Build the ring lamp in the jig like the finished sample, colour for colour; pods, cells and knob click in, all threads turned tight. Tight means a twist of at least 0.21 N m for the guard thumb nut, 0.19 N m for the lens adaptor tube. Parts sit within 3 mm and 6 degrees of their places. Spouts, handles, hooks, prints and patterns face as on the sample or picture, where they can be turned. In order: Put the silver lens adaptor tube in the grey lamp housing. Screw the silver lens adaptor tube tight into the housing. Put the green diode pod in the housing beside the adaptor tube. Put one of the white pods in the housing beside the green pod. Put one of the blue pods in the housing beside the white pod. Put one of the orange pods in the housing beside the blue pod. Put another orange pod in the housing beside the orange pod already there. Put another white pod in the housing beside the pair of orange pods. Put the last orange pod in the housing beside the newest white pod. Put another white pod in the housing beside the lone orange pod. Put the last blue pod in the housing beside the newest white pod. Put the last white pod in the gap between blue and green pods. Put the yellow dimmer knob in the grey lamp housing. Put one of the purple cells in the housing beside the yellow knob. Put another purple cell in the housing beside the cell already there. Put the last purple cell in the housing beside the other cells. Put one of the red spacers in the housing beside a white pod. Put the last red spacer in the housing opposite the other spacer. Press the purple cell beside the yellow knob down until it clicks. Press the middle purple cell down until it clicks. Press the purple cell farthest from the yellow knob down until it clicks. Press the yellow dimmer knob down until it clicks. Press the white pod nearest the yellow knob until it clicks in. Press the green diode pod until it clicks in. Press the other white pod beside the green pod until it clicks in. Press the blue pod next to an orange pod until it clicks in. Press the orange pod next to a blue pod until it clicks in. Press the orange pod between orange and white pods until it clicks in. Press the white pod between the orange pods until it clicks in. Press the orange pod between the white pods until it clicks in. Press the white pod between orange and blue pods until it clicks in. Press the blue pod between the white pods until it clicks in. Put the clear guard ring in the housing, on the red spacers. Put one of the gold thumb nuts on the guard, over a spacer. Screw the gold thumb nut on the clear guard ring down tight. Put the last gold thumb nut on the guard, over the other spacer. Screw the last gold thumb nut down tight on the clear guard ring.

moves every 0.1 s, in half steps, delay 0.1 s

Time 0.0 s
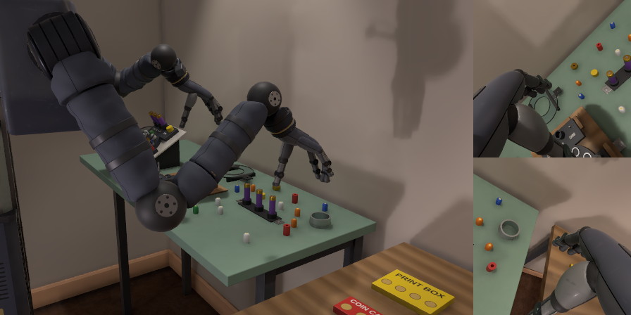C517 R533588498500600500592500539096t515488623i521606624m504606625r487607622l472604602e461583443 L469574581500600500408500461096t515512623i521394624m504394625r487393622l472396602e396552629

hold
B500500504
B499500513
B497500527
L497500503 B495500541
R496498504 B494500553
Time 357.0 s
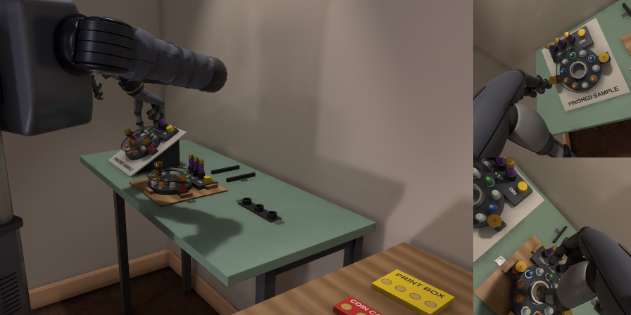C517 R425582606500600501565499576023t515520625i515574626m506544574r490540566l479540559e478534545 L366565634500600500434501425096t515512623i521394624m504394625r487393622l472396602e272524592

R500500500
hold
hold
hold
hold
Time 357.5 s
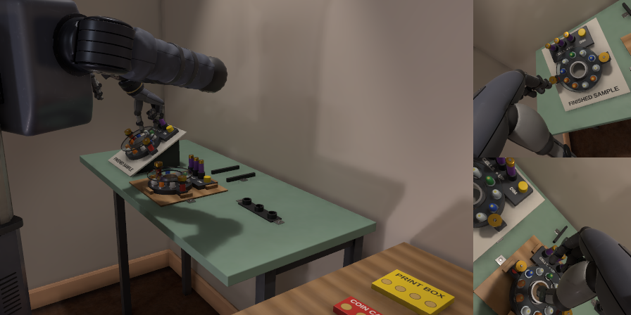C517 R425582606500600501566499576023t515520625i515574626m506544574r490540566l479540559e478534545 L366565634500600500434501425096t515512623i521394624m504394625r487393622l472396602e272523592

hold
hold
hold
R500500500
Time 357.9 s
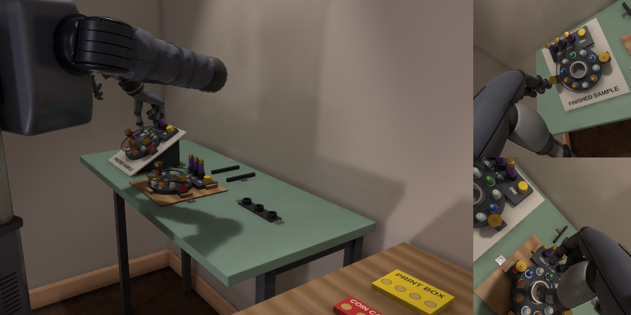C517 R425582606500600501566499576023t515520625i515574626m506544574r490540566l479540559e478534545 L366565634500600500434500425096t515512623i521394624m504394625r487393622l472396602e272523592

done
